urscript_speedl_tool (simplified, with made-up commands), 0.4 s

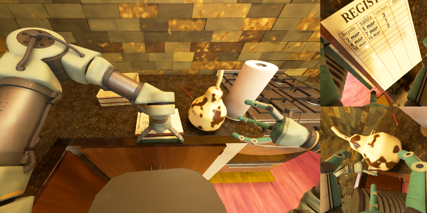R 309 305 268, -76 16 63, 5 98 -18, 124, tips 0 -70 147, 61 35 147, -61 35 146. L -2 413 305, -1 94 34, -1 -34 94, 142, tips 0 109 127, 95 -55 129, -95 -55 129. Camera 435, 0 67 74, 100 0 0

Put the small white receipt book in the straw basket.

right: speedl(in_tool([0.000, 0.000, 0.000, 0.00, 0.00, 0.00]), a=5)
right: rq_move(31)
right: set_thumb([0.000, 0.000, 0.000])
right: set_index([0.000, 0.000, 0.000])
right: set_middle([0.000, 0.000, 0.000])
left: speedl(in_tool([0.000, 0.044, 0.010, 0.00, 0.00, 0.00]), a=5)
left: rq_move(0)
left: set_thumb([0.000, 0.000, 0.000])
left: set_index([0.000, 0.000, 0.000])
left: set_middle([0.000, 0.000, 0.000])
